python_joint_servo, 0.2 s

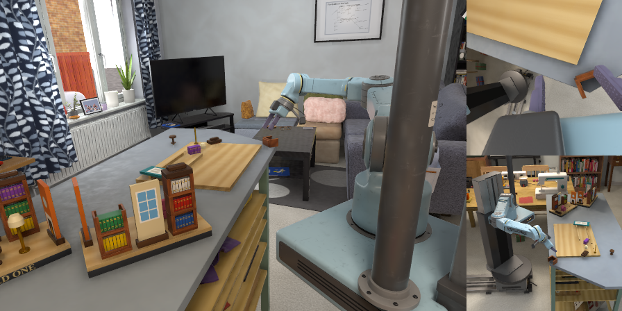R joints 56 83 88 68 -74 92 -86, 661 -167 100, 11 61 -78, 92 -36 -15, 70. Torso joints 563. Camera -281 599 393, 80 -50 -32, -54 -84 -4
arm.servo_j([0.982, 1.449, 1.534, 1.189, -1.290, 1.610, -1.495])
arm.gripper.move(0.070)
torso.move(0.563)

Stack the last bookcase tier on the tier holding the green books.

arm.servo_j([0.931, 1.474, 1.503, 0.966, -1.311, 1.741, -1.864])
